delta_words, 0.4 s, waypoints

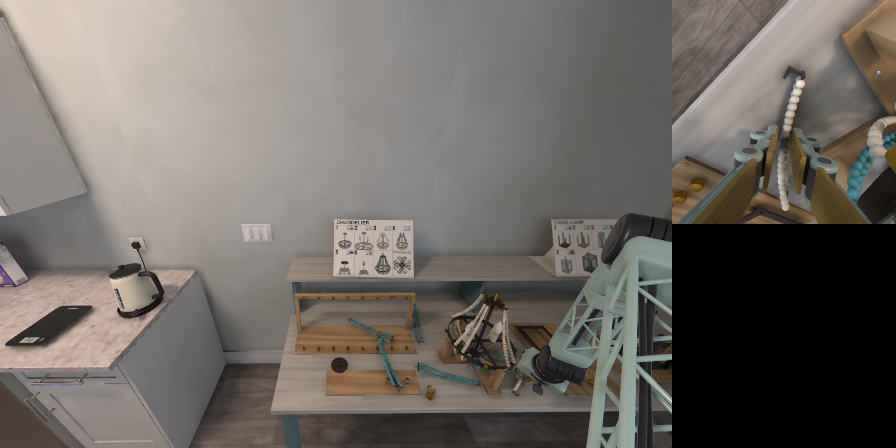R 804 998 593, 27 88 40, -66 -14 74, 18. Base. Camera 1026, 0 42 91, 100 0 0

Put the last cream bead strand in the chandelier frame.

R right 2 down 3 away 1 tipaway 0 B500500500
